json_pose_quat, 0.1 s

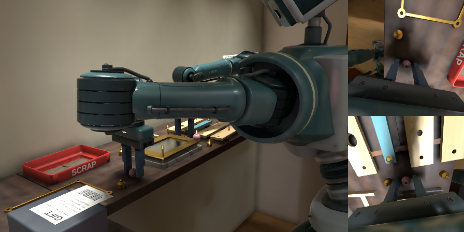R 435 -33 869, 0 0 -100, -99 -12 0, 36. L 370 278 868, 1 0 -100, 100 -7 1, 35. Base. Camera -194 821 1191, 60 -76 -23, -79 -62 -2
{"right": {"position": [0.435, -0.033, 0.869], "rotation": [0.001, -0.749, 0.663, -0.002], "gripper": 0.036}, "left": {"position": [0.370, 0.278, 0.868], "rotation": [0.002, 0.732, 0.682, 0.003], "gripper": 0.035}, "base": [0.000, 0.000, 0.000]}

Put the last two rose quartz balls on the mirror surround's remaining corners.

{"right": {"position": [0.435, -0.033, 0.865]}, "left": {"position": [0.369, 0.278, 0.864], "rotation": [0.002, 0.732, 0.681, 0.004]}}
